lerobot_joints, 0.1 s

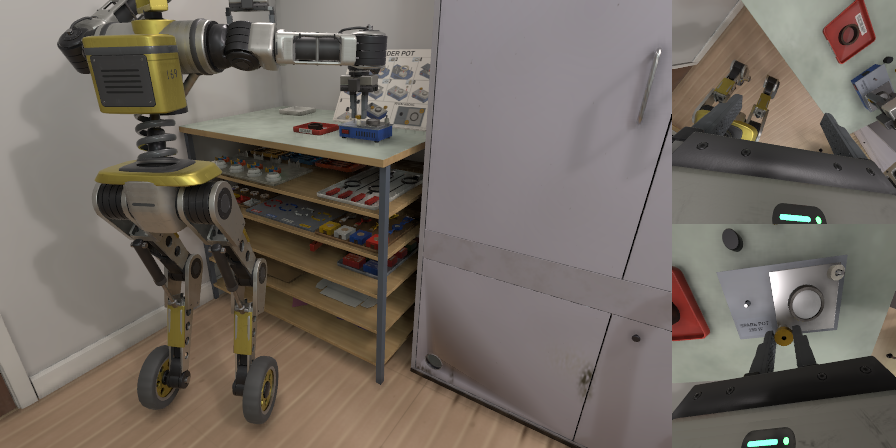R joints 55 85 -54 102 -93 92 -145, 374 -458 932, 0 0 -100, -32 -95 0, 24. L joints 125 -13 -83 68 -57 100 -83, 320 -142 1166, 0 0 -100, 20 -98 0, 110. Torso joints 393. Base. Camera -974 -631 1156, 90 17 -41, 18 -98 -3
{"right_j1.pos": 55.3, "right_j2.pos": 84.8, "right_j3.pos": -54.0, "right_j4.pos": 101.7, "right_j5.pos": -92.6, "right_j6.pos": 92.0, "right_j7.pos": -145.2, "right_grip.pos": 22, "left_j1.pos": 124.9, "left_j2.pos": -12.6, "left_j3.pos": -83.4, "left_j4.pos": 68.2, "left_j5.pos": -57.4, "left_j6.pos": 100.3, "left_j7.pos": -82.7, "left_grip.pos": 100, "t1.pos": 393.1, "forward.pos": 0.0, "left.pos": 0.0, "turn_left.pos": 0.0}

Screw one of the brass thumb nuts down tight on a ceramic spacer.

{"right_j1.pos": 54.5, "right_j2.pos": 84.8, "right_j3.pos": -53.2, "right_j4.pos": 101.7, "right_j5.pos": -92.7, "right_j6.pos": 92.0, "right_j7.pos": -115.2, "right_grip.pos": 0, "left_j1.pos": 124.9, "left_j2.pos": -12.6, "left_j3.pos": -83.4, "left_j4.pos": 68.2, "left_j5.pos": -57.4, "left_j6.pos": 100.3, "left_j7.pos": -82.7, "left_grip.pos": 100, "t1.pos": 393.1, "forward.pos": 0.1, "left.pos": 0.1, "turn_left.pos": 0.0}
